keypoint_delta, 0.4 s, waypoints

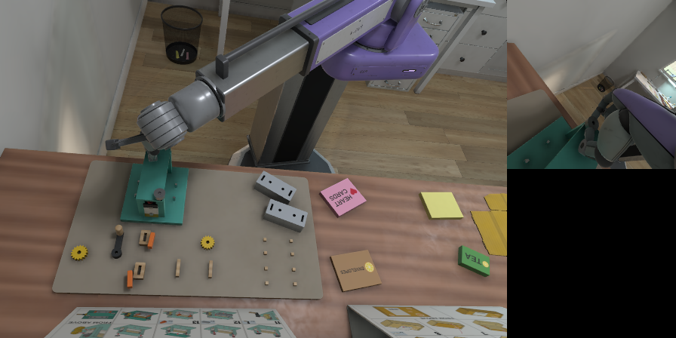R -124 652 495, 0 100 0, -31 0 95, 2, tips 18 31 104, 18 64 105, 7 32 70, -8 29 65, -17 31 57. Base. Camera 766, 14 81 58, 98 -18 0

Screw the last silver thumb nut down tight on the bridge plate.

R499501501509499499492499500t500499500i500501500m500499501r500500501l500500501 B500500500
